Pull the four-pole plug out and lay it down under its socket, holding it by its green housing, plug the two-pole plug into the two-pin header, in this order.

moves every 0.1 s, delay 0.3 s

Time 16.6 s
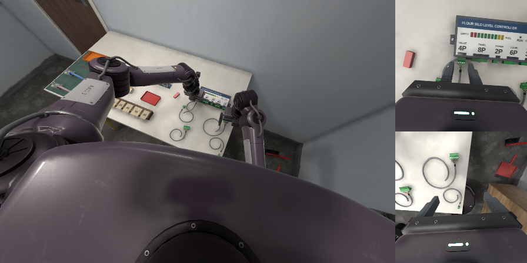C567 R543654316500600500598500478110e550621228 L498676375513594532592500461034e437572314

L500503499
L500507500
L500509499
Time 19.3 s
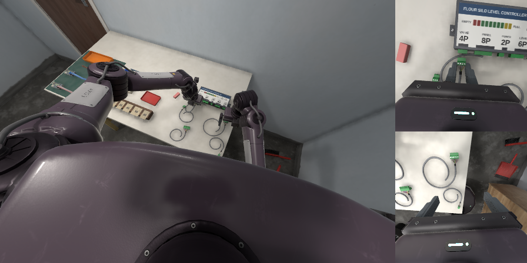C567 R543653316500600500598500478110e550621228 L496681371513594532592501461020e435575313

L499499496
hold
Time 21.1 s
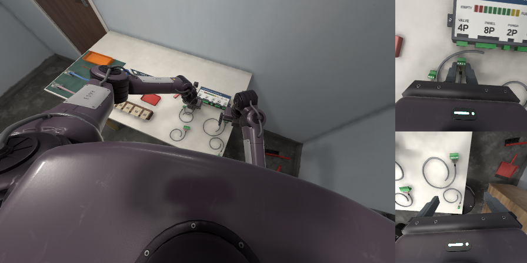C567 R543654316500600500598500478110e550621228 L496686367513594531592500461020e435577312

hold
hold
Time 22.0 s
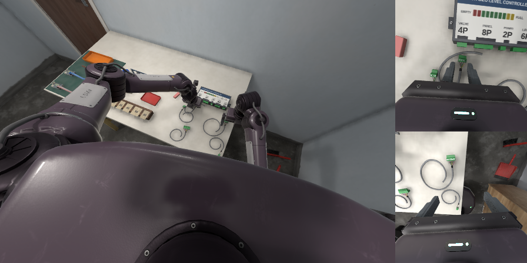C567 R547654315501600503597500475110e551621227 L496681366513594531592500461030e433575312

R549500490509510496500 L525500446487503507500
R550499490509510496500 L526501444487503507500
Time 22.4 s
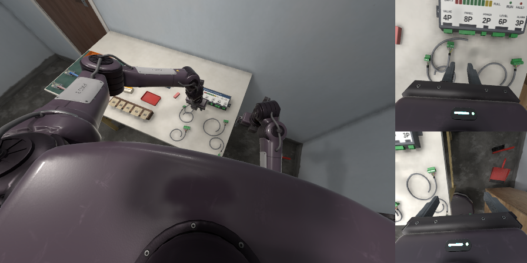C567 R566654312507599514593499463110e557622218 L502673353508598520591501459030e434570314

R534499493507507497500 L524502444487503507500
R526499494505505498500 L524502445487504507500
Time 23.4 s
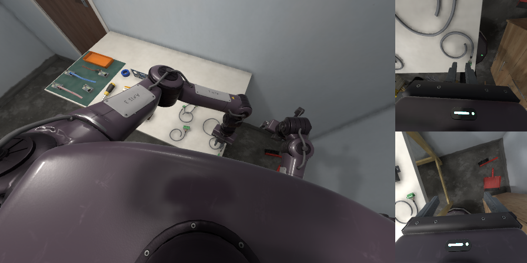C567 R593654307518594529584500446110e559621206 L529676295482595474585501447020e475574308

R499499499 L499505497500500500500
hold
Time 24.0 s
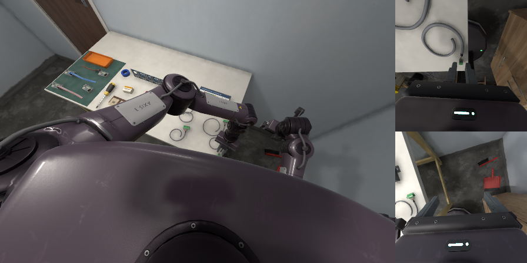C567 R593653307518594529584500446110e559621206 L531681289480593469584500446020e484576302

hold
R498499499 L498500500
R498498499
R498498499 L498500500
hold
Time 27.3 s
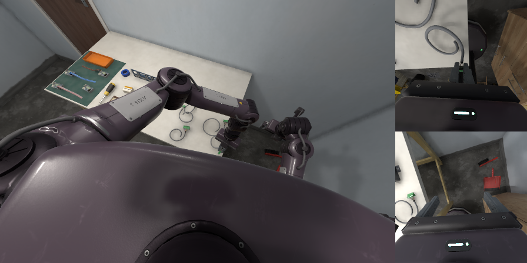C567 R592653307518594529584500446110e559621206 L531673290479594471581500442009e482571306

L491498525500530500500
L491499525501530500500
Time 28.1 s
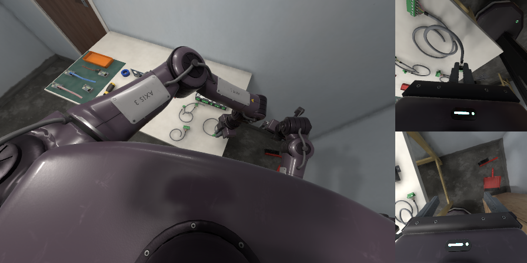C567 R592653307518594529584500446110e559621206 L525667311464593496510499401009e491559304

L494499525500530500500e489496507
L494499524500530500500e484501510
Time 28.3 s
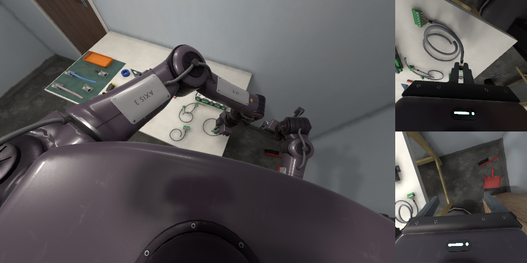C567 R592653307518594529584500446110e559621206 L523667316464593504487499401009e490557304

L495499524500530499500e477503513
L495500524500530499500e475504513
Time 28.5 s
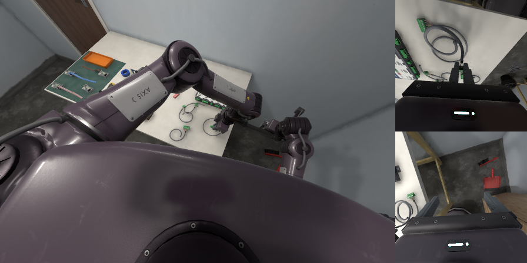C567 R592653307518594529584500446110e559621206 L522667322467594512464499407009e488556306

L495499524500531500500e474503512
L496499523500530500500e478497510
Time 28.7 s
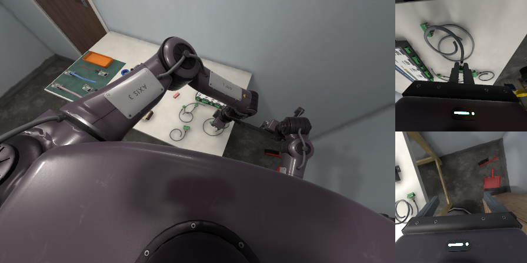C567 R592653307518594529584500446110e559621206 L521667328470593519443499418009e485556308

L496499523500530499500e477493510
L496499523500531499500e475495510
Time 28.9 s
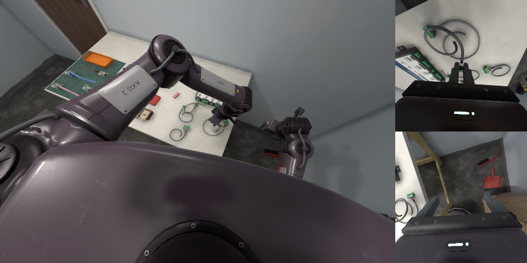C567 R592653307518594529584500446110e559621206 L520667333476594525426499433009e479557311

L495500522500530499500e473498509
L495500523500530499500e471498508
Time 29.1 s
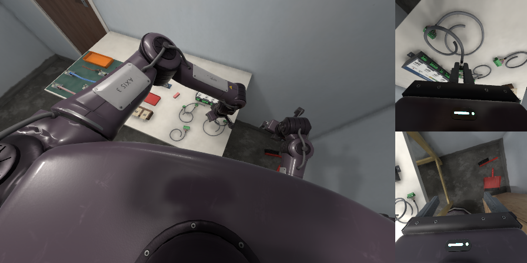C567 R592653307518594529584500446110e559621206 L519668339482594530412498452009e474557313

L496500522500529499500e473502506
L497503520500527500500e476504504
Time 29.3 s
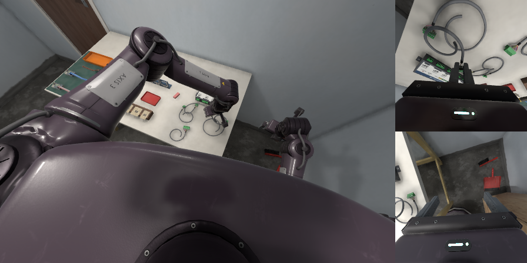C567 R592654307518594529584500446110e559621206 L519668344490594533403499474009e468555316

L498507519500525500500e482510501
L499514516500520500500e488516499
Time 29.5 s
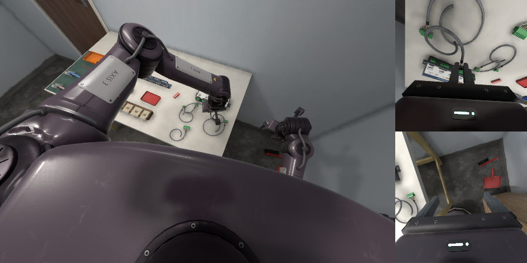C567 R592653307518594529584500446110e559621206 L518668349498594534400499497009e462554317

L499521513500513499500e496520497
L500524509500507499500e504522496
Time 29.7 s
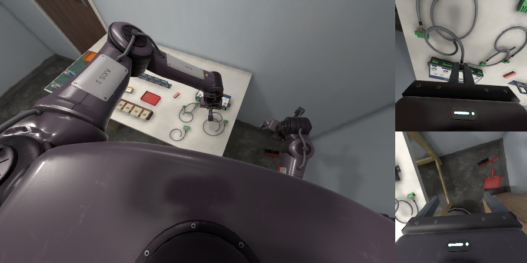C567 R593653307518594529584500446110e559621206 L517668354505594534402499517009e457555318

L502521507e507522494
L503514505e507519494
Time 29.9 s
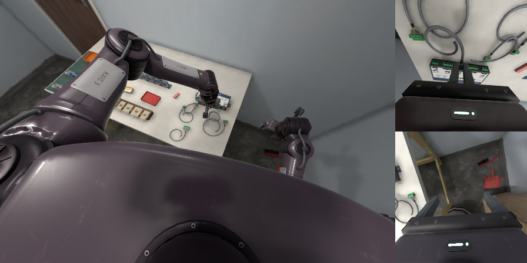C567 R593653307518594529584500446110e560621206 L517672358510594532406499533009e454559318

L503505505e506512496
L501501503
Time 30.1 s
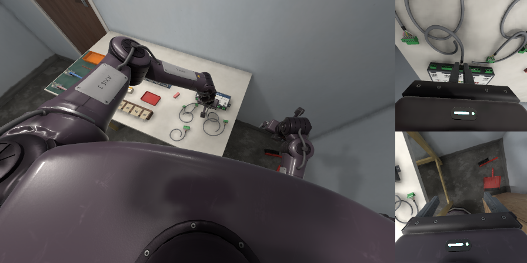C567 R593653307518594529584500446110e559621206 L517677360513594531408500538009e454563317

hold
hold
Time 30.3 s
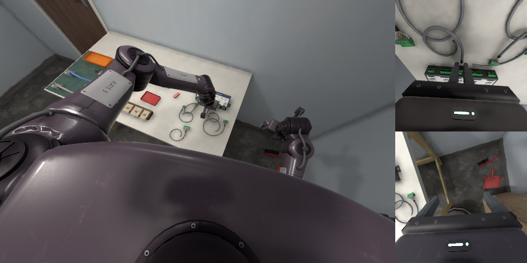C567 R592653307518594529584500446110e559621206 L518681362513594531408500539009e456567316

hold
hold
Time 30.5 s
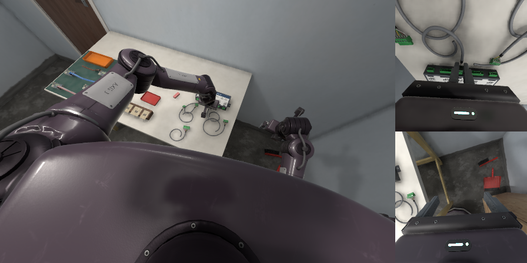C567 R592653307518594529584500446110e559621206 L518681363513594532408500539009e456568315

L499499500
L500500501
L501501502
L501501503
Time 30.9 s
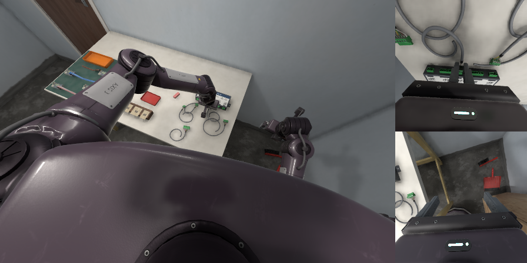C567 R592653307518594529584500446110e559621206 L518681363513594532408500539009e456568315

L501499503
L501499503
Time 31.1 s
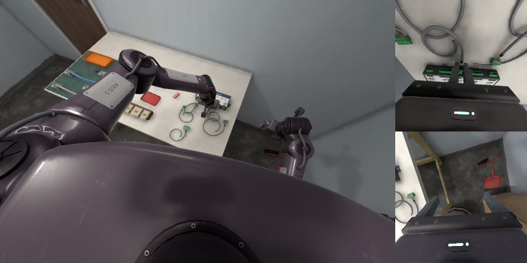C567 R592653307518594529584500446110e559621206 L519681363513594532408500539009e456568315

L501498504
L501498505
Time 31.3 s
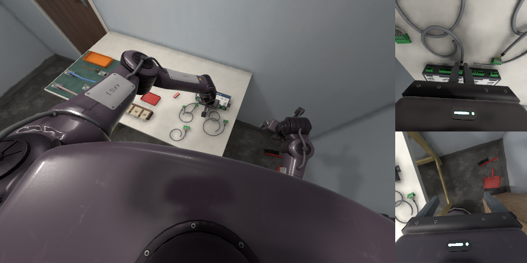C567 R592653307518594529584500446110e559621206 L519682364513594531408500539009e457569315

L502499506501499500500
L502499507
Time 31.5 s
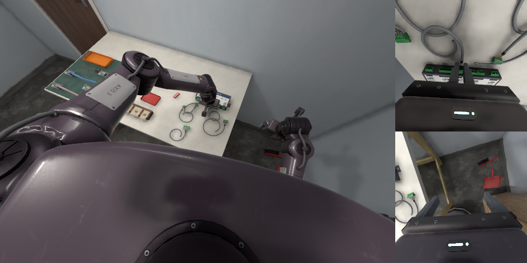C567 R592653307518594529584500446110e559621206 L519682365513594531408500539009e458569315

L502499508
L502499508
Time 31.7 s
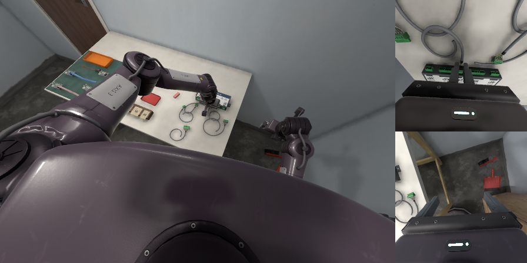C567 R593653307518594529584500446110e560621206 L520682365513594530408500539009e459569315

L502499507
hold
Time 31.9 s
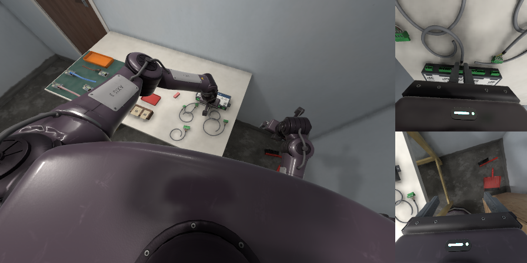C567 R593653308518594529584500446110e560621207 L520682366512595530408499538009e460570315

hold
L500499502
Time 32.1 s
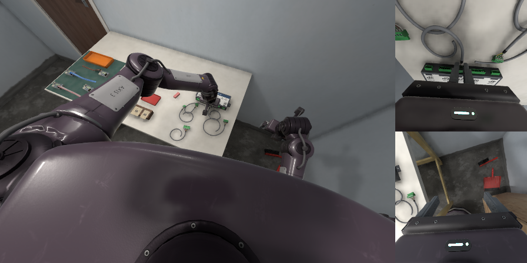C567 R593653308518594529584500446110e560621207 L520682367512595530408499538009e461570315

L498498498502500499500
hold
L498498498
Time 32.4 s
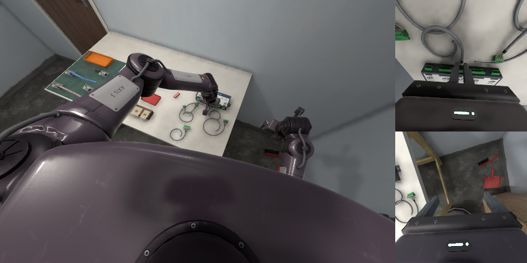C567 R593653308518594529584500446110e560621207 L520682367512595530408499538009e461570315

hold
R499499498
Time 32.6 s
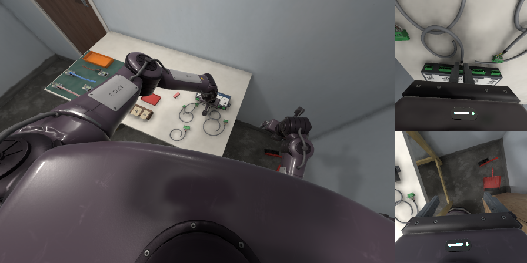C567 R593653307518594529584500446110e559621206 L520682366512594531408499538009e459570315

hold
hold
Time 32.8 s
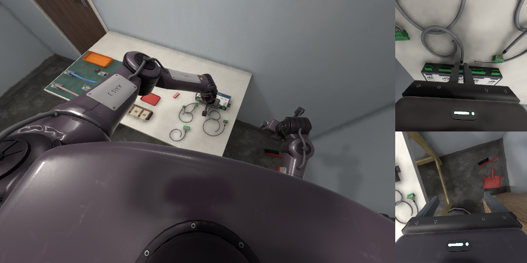C567 R592653307518594529584500446110e559621205 L519682365513594532408500538009e459569314

L499498499500500500511
hold
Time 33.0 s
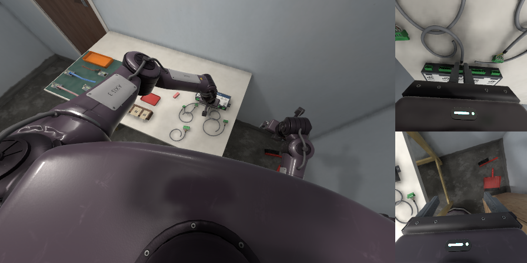C567 R592653307518594529584500446110e559621205 L519682365513594532408500538009e458569314

hold
R499499499
L499494499
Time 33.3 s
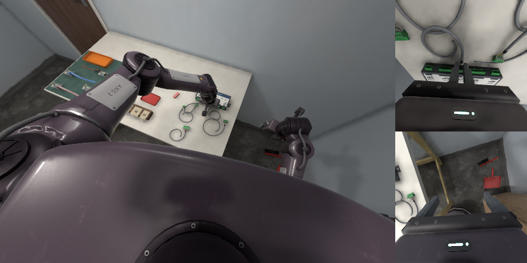C567 R592653307518594529584500446110e559621205 L520682365513594532408500538009e459569314

L499489499
L498480498
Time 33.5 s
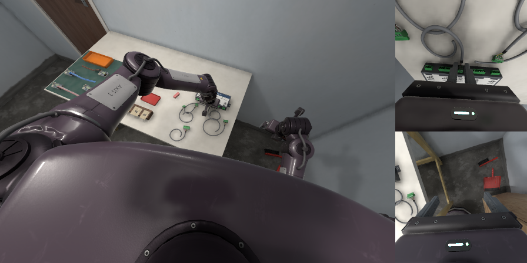C567 R592653307518594529584500446110e559621206 L520682366513594532408500538020e459569315

L497473495500500500540
L495471488
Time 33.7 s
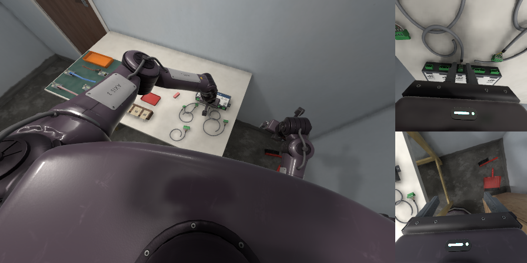C567 R593653307518594529584500446110e559621206 L520680366513594532408500538020e458569315

L492472482
L492477482
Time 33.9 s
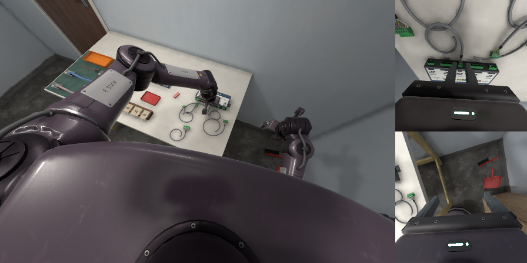C567 R593653307518594529584500446110e559621206 L519675365513594532408500538027e456566316

L493483486
L495489490
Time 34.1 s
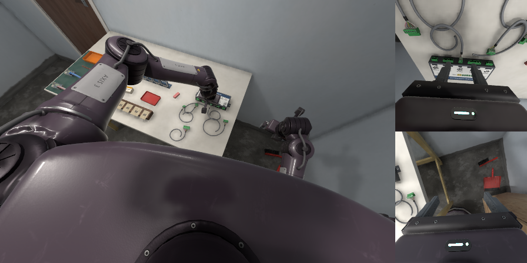C567 R593653307518594529584500446110e559621206 L518669362513594532408500538056e452562317

L497493494
L499496496
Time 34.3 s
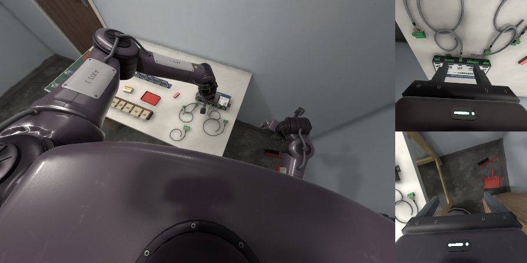C567 R593653307518594529584500446110e559621206 L517664359513594532408500538060e448558318

hold
L499499499
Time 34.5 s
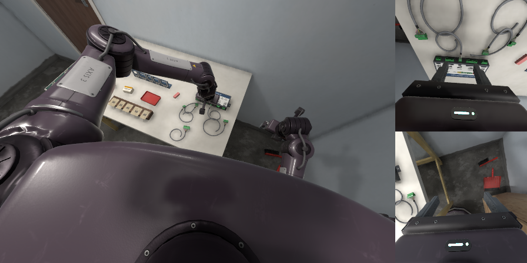C567 R593653307518594529584500446110e559621206 L516662357513594532408500538060e446556319

hold
hold
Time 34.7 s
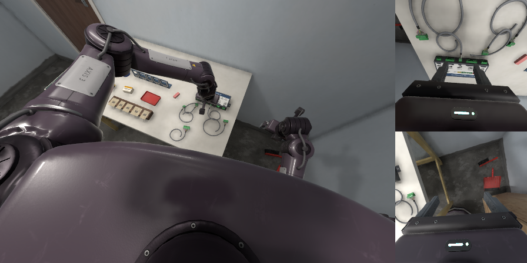C567 R593653307518594529584500446110e559621206 L516662356513594532408500538060e445556319

hold
hold
